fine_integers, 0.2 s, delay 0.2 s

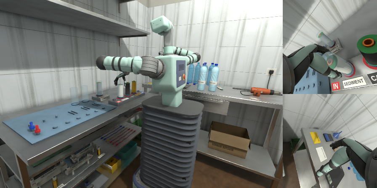R 269 -506 313, 0 0 -100, 50 -87 1, 81, tips 13 -10 103, 18 89 104, 3 90 105. L 447 14 155, 1 0 -100, -95 -30 -1, 66, tips 13 0 105, 20 -79 105, 5 -79 105. Base. Camera -303 924 393, 49 -83 -26, -86 -51 3
26929,-50568,31349,30292,8113,50,8060,1262,-1035,10330,1782,8899,10428,340,8962,10528,44706,1427,15493,-25338,18555,-154,6606,1295,-16,10468,2023,-7870,10532,525,-7895,10523,0,0,0

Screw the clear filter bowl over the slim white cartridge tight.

26954,-50612,31326,30298,8117,50,8060,1258,-1031,10331,1785,8896,10429,337,8961,10529,44717,1371,15489,-25323,18576,-112,5400,1295,-766,10468,2023,-7020,10532,525,-7045,10523,-8,14,0
